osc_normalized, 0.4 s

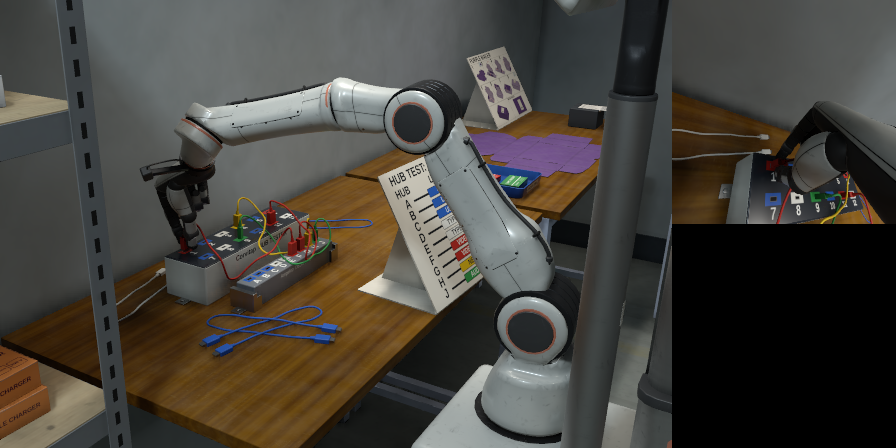R 794 17 991, -1 -11 -99, 92 -39 3, 0, tips 14 48 176, 24 72 175, 9 64 89, -15 61 79, -31 60 72. Base. Camera -224 1035 1560, 50 -79 -36, -84 -54 1

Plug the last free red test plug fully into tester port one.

[-0.005, -0.017, -0.005, 0.085, 0.008, -0.013, 1.00, 0.000, 0.000, 0.000, 0.000, 0.004, 0.009, 0.000, 0.000, 0.000, 0.000, 0.000, 0.000, 0.000, 0.000, 0.000, 0.000, 0.000, 0.000]
